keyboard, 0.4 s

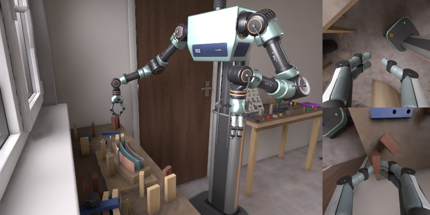R -327 417 1442, 0 100 0, -98 0 -19, 12, tips 0 -14 144, 12 15 145, -12 15 145. L 293 303 757, 0 100 1, 18 -1 98, 23, tips 0 21 145, 12 -19 146, -12 -19 146. Base. Camera 1320, 0 25 97, 100 1 0

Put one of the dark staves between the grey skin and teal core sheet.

R> d2 r75 s9 q4 x12
